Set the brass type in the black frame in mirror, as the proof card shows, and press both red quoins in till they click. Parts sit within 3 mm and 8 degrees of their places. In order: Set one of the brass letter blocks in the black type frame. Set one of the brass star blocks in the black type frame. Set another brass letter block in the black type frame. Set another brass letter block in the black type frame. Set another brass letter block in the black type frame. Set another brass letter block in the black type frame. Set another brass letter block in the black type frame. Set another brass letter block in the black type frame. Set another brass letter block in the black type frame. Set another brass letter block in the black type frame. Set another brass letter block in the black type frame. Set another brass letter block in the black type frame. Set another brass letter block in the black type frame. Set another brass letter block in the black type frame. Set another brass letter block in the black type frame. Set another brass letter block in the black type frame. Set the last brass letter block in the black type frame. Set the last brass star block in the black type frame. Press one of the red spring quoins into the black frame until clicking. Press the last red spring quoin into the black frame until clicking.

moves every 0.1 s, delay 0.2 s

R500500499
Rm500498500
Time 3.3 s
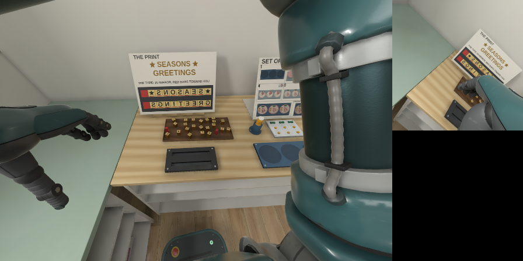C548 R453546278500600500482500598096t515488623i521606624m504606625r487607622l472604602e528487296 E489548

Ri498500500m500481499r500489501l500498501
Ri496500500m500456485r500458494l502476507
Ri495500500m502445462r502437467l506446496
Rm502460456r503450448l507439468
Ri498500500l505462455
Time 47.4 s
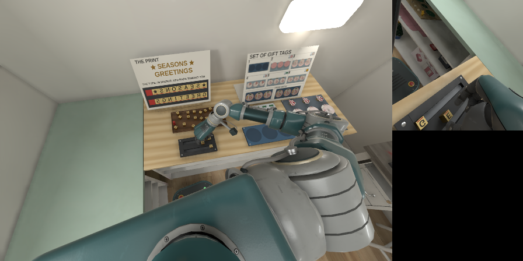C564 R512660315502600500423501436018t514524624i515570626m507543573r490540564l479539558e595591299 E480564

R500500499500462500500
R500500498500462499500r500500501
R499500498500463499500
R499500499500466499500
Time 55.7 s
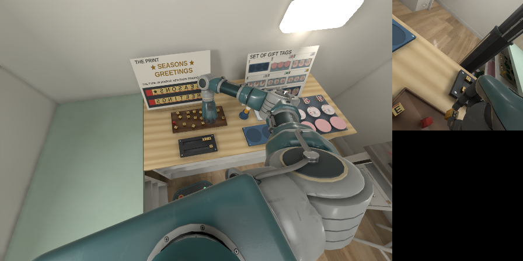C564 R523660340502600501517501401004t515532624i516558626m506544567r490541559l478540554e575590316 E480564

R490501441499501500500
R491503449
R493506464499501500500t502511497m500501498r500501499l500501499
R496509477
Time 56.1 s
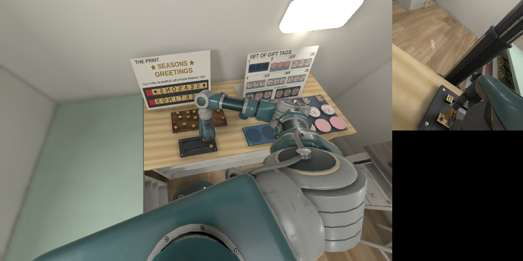C564 R520661316502600501516501401004t515532624i517558626m506544564r490542557l478541552e581593310 E480564

R498510489
R499510495
R499507498
hold
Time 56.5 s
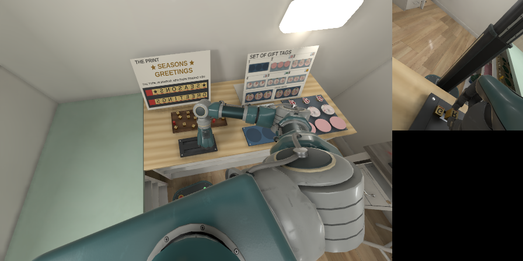C564 R519665310503600501515500401005t515532624i517558626m506545563r490542556l478542551e582595308 E480564

hold
hold
R501500499498502501500
R501501500496503501500
R502503500496502501500
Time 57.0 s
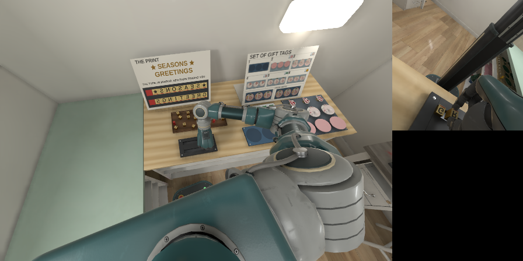C564 R519666310502600499514499401005t515532624i517558626m506545562r490542556l478542551e582596308 E480564

R501505499
R501508499
R501508499
R502505499
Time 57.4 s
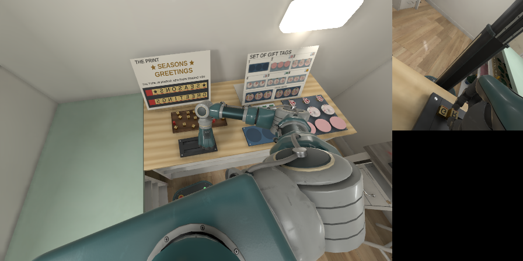C564 R520668310501600496513496401005t515532624i517557626m506545562r490542556l478542551e582596307 E480564

R502502499
hold
hold
R500500499503500500500t502508498i500492497r500501500
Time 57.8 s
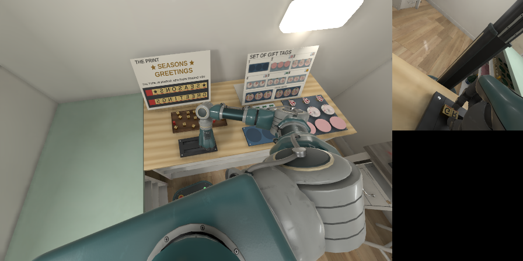C564 R520670310501600496513496401005t515532624i517558626m506545562r490542556l478542551e582597307 E480564

R500500499505500500500t501503499i500497499r500501500
R500498500t500499500i500501500r500499500
R499495501t500499500i501501500r500499500
R495487504500501500500t500498500i500502500
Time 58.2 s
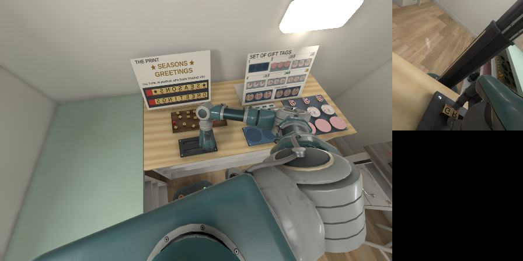C564 R520669310501600500513500401007t515531624i516559626m506545562r490543556l478542551e583596307 E480564

R489480506500503500500t500498500i500502500
R478481512501506500500t500494500i499506499m500500502r500500501l500499501
R469488518500509500500t500493500i499510499r500498503l500500503
R461494524500511499500t500496500i499508500m500499507r500499506l500499504
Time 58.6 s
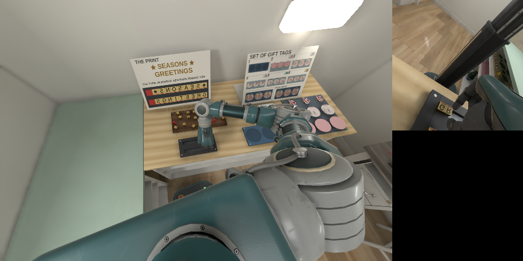C564 R517664313501600500510500400010t515529624i516561626m506545563r490542556l478542551e582595308 E480564

R456498527500513499500t500499500i499504500m500497506r500499504l501498506
R453499528501513500500m500499508r500500503l501498504
R454500528501513500500m500499504r500500502l500500502
R454499528501513500500r500500502l500500502
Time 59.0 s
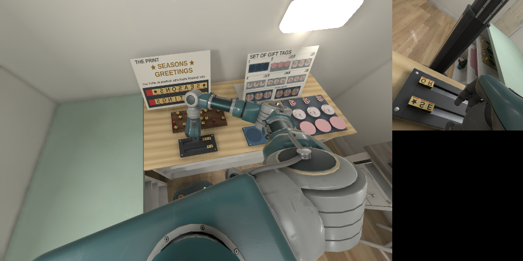C564 R499662325502600500491500400018t515524624i515570626m506543570r490540562l478540557e566599314 E480564

R455499528500513500500m500501502r500500502e457498513
R458500525500512500500r500500502
R464503521501511500500r500500502l501499501
R474507514501508500500
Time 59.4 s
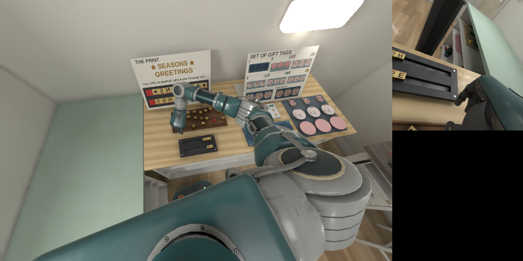C564 R481662337503600499473500404018t515524624i515570625m506543574r490540564l478540559e548599319 E480564

R485509509501505500500
R493507504
hold
hold
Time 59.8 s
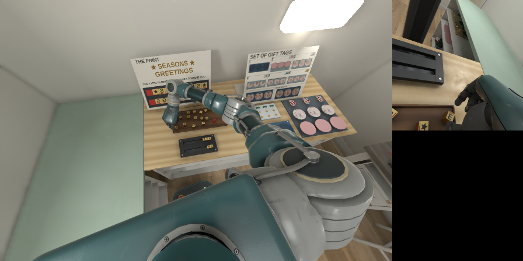C564 R474665341503600500465501406018t515524624i515570625m506544574r490540566l479539560e541598320 E480564

hold
R500504498501501500500t500505500i500495500
R500508498501502500500
R500511498t500505500i500495500
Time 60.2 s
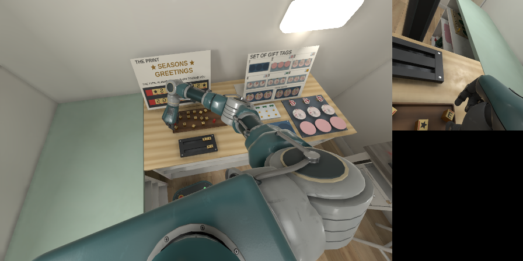C564 R473666341503600500465501406017t515525624i515569625m506544574r490540566l479539560e540599319 E480564

R500511498t500504500i500495500
R499507498t500504500i500495500
R499502498500499500500t500504500i501494500
R499499498500498500500t500504500i501494500
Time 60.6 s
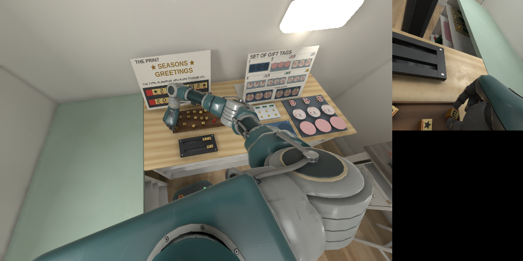C564 R474670341503600500464501407007t515531624i515562626m506544574r490540566l479539560e539600318 E480564

R499498498500498500500t500501499i500498499
R499493499t500505498i500494498m500500499r500500499l500500499
R500486498t500510497i501491497m500500497r500500497l500500497
R505481495500498500500t501512496i502489496l501500497
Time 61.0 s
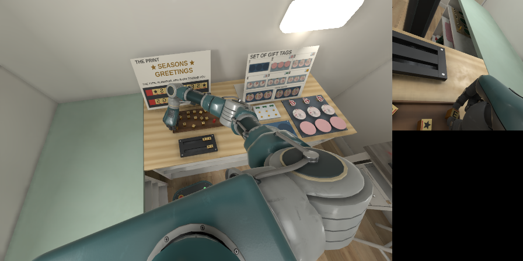C564 R473670341503600500466501406006t515531624i516560626m506544574r490540566l479539560e538600318 E480564

R512480490500496500500t501511497m500500497r500500497
R523484482500492500500t502512497i502489496m500500497r500500497l501501497
R533489474500489500500m500500497
R542494467500486500500m500500497r500500497l500500498e543498493
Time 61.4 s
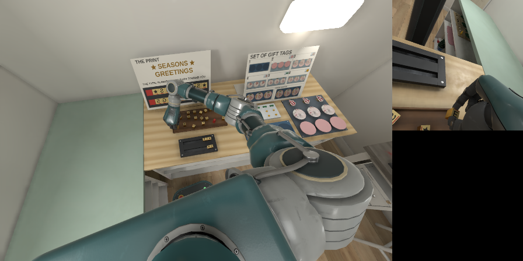C564 R477662338502600501469501405004t515533624i516559625m506544571r490540562l479539557e543599319 E480564

R547498462500484500500m500500497r500500497l500500498e545497491
R550500461499483499500
R549501461499483499500m500500497r499501498l500501498
R545501465499484500500
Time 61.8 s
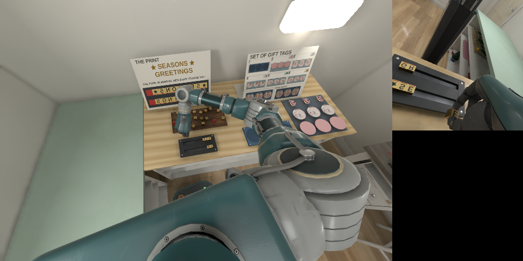C564 R497660323502600501493501400004t516533624i516559625m507544567r491540558l479540553e565598315 E480564

R538503469499486500500m500500497
R527506478499490499500m500501498r500501499l500501499
R517509486500494499500
R507510493
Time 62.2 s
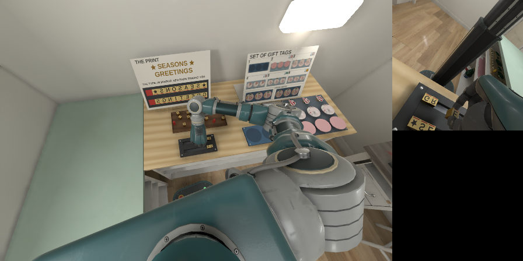C564 R512661312502600501511501401004t516533624i516559625m507544564r490541557l478541552e576596311 E480564

R502510497r500502499
R499507499
hold
hold
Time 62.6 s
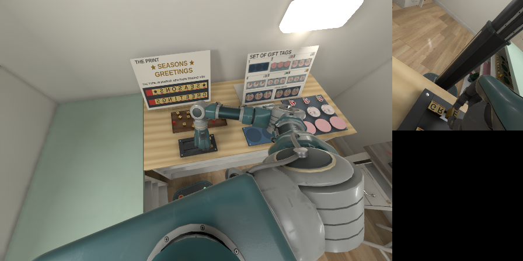C564 R515666309502600501515501401004t516533624i516559625m507545563r490543556l478541551e579597309 E480564

hold
R501500499499498501500
R502501500498497502500
R502503500
R502505500
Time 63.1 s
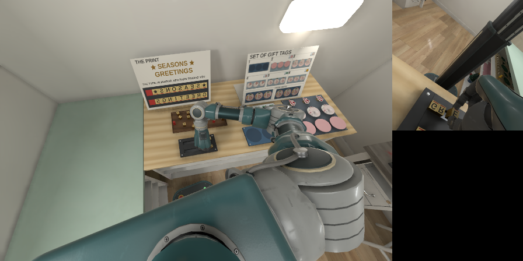C564 R515666309501600499517499401004t516533624i516559625m507545563r490543556l478541551e579597309 E480564

R502508499
R502508499
R501505499
R501502499
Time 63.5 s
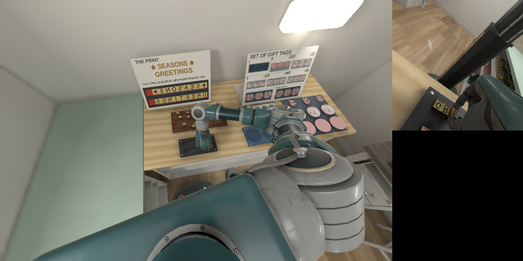C564 R516669310500600499517499401004t516533624i516559625m507545563r490543556l478541551e579597308 E480564

R501500499
hold
hold
R500500499501500500500t501509498i501492498
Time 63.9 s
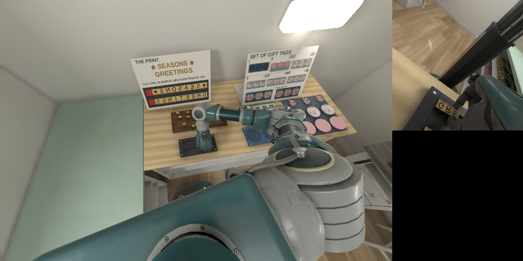C564 R517669310500600499517499401004t516533624i516559625m507545563r490543556l478541551e579598308 E480564

R500500500t500503499i500497499
R500498500501500500500t500499500i500501500
R500494501501501500500t500498500
R501486503501504500500t500498500i500501500
R503480506500509500500t501498500i500502500
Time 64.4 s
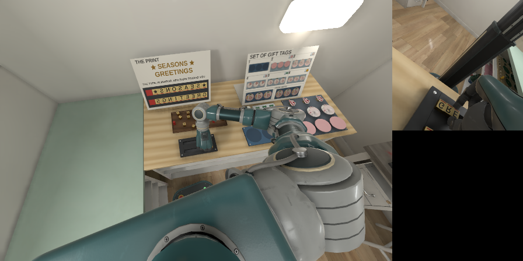C564 R517669310500600500517500401007t515532624i516561626m507545563r490543556l478541551e580597308 E480564

R509482514500517500500t500495500i499506500m500500502r500499501l500499501
R513488520500525500500t500494500i499507500m500501504r500499502l500499504
R517495526500532500500i500506500m500499505r500498506l500499503
R518498530500536500500i500503500m500498507r500499504l501499506
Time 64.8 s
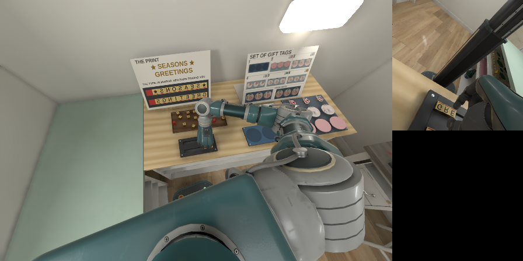C564 R519662315500600501499501400012t515528624i515565626m507545564r490543556l478541552e586593307 E480564

R519499532500538499500r500499507l501499504e522485490
R519499532500538499500m499499505r500499505l501499504e521485490
R519500531500538500500r500499503e519487489
R519500531500538500500r500500501e518488488
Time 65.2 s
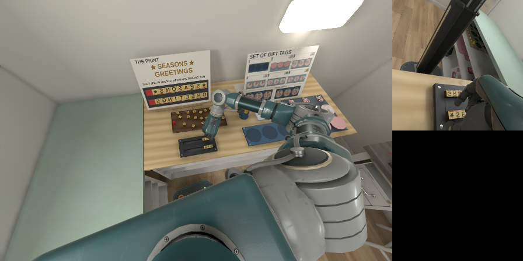C564 R527662327502600500450501413017t515525624i515569626m507543572r490541563l479539558e595587303 E480564

R519499531501538500500r500500501
R519499531501538500500
R519500531500538500500
R518500531500537500500
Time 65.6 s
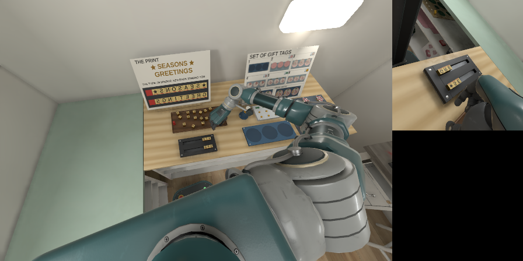C564 R534662339502600499416501446017t515524624i515569626m506543573r490540566l479539559e600583299 E480564

R516501528500534499500
R514502524500530500500
R510506517501522500500
R506509510501513500500
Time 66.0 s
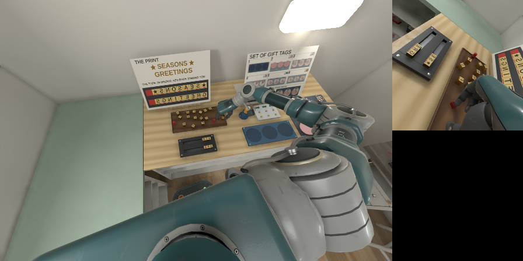C564 R542662353502600498400502501017t515524624i515569626m506543574r490540566l479539559e605580295 E480564

R502507503501506500500
hold
hold
hold
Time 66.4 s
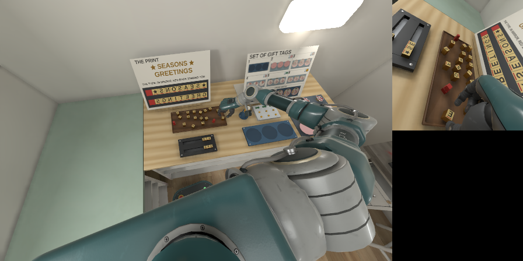C564 R545665358502600498402502519017t515524624i515569626m506543574r490540566l479539559e605580294 E480564

R499504499500498499500t500503500i500497500
R499509499500497499500t500505500i500494500
R498512499t500505500
R499511499t500504500i500494500
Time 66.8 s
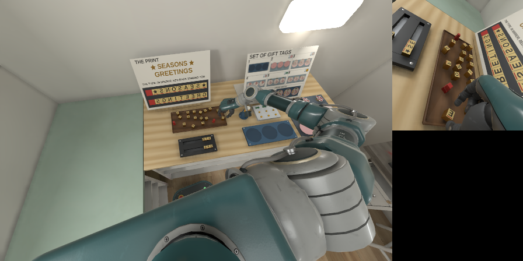C564 R545667358502600499401502517013t515527624i515567626m506543574r490540566l479539559e604582295 E480564

R499507498t500504500i500494500
R499502499500501500500t500504500i501494500
R499499499500502500500t500504500i501493500
R499498499500502500500t500502499i500496499
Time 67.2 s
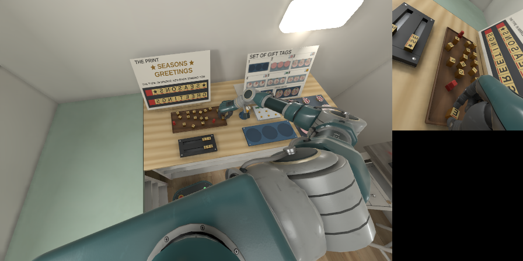C564 R544670358502600498401502517006t515531625i516560626m506543574r490540566l479539559e603584295 E480564

R499492499t500506498i500493497m500500499r500500499l500500499
R499486498500501500500t501511496i502490495m501500497r500500497l500500497
R496480494500504500500t501513496i502489496l501500497e509484499
R492480488500508500500m500500497r500500497
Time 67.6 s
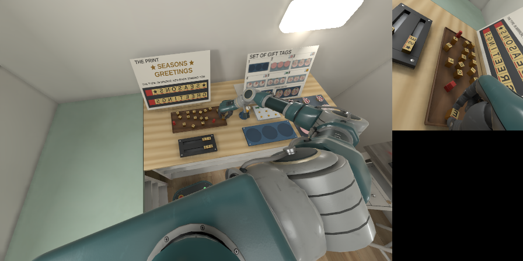C564 R544667358502600498402502519005t515531624i516558625m506543573r490540565l479539558e604582294 E480564

R485484479501514500500m500500497r500500497l501501497
R480490471500519499500m500500497
R478494468500521500500m500500497r500500497l500500498
R478497469500521501500m500500497r500500497l500500498e507498488
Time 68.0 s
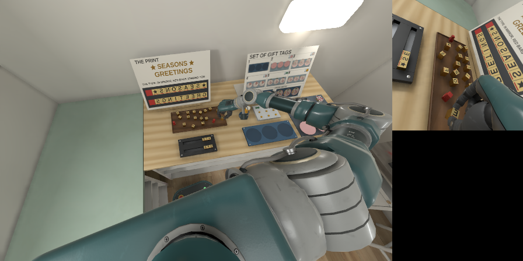C564 R539661350503600498407503536004t515532624i516558626m507543569r491540561l479540555e609573292 E480564

R479499470500520501500e505510483
R477500469500521500500m500500497r499501498l500501498e502523477
R475500466500524500500e498537468
R473500462501528500500
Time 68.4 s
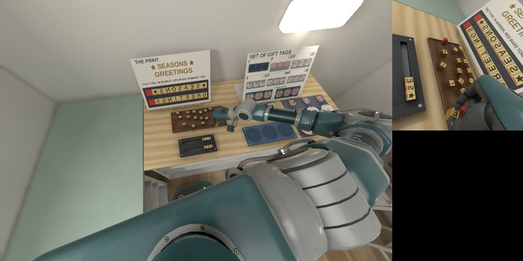C564 R530661338502600498421503561004t515532624i516558626m507544566r490540558l479540552e612577285 E480564

R472500459501532500500t502511497m500501498r500501499l500501499
R469499457501534499500
R470501458501532499500
R473502463500528499500r500501499
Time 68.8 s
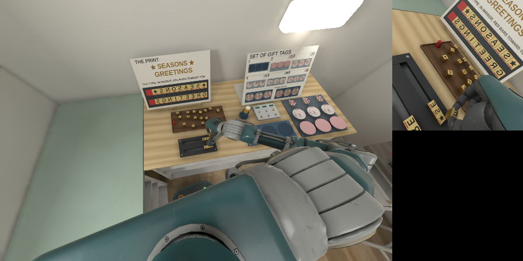C564 R518661322500600498454501589004t515532624i516558626m507544563r490541557l478541551e605599267 E480564

R480505472500520499500
R487508482500513499500
R494512491500506499500
R497512497
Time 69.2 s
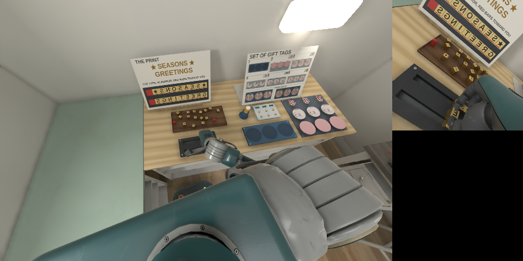C564 R511662310500600499483501599004t516532624i516558626m507545563r490542556l478541551e591615252 E480564

R498508499
R498503499
hold
R499500499
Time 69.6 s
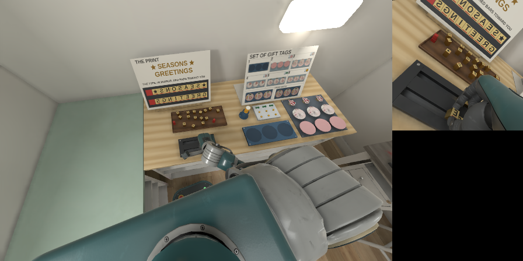C564 R510666309501600499485501599004t516532624i516558626m507545563r490542556l478541551e589616250 E480564

hold
hold
R499500500
hold
R499500500
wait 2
R500501499501499499500
R500502499502497499500
R501503499
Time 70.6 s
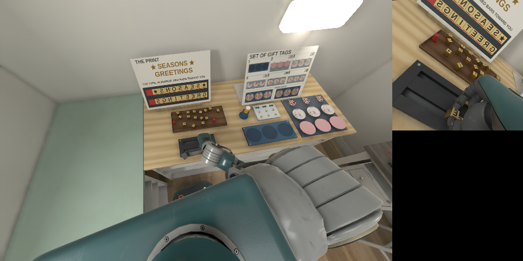C564 R510666310501600500484500599004t516532624i516558626m507545563r490542556l478541551e589616250 E480564

R501505499
R501507500
R501508500
R501505500
